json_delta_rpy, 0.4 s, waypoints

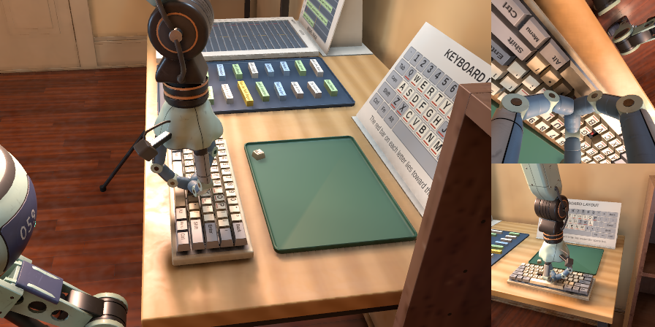R 306 -30 37, 0 0 -100, -40 91 0, 0, tips 0 -6 132, 5 4 133, -7 3 132. Base. Camera 325 -637 480, 8 83 -55, 100 -9 1

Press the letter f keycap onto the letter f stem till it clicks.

{"arm": {"position": {"x": 0.4, "y": 0.6, "z": 3.7}, "thumb": {"thumb_x": 0.0, "thumb_y": 6.8, "thumb_z": -4.0}, "index": {"index_x": -9.3, "index_y": -6.2, "index_z": -7.6}, "middle": {"middle_x": 10.1, "middle_y": -5.1, "middle_z": -6.0}}, "base": {"forward": -0.1, "left": -0.1, "turn_left": 0.0}}
